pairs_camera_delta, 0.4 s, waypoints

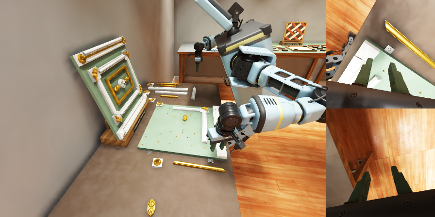R 329 -381 1528, 4 84 54, 18 -54 82, 44. L 241 175 703, 2 73 68, -98 15 -13, 34. Base. Camera 623, -5 -84 -54

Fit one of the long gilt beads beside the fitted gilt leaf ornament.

R: position x=+0 y=+0 z=+0 | L: position x=-41 y=+11 z=-15 rotation rx=-6.2 ry=-25.3 rz=-18.8 | base forward=+1 left=-1 turn_left=+0.0
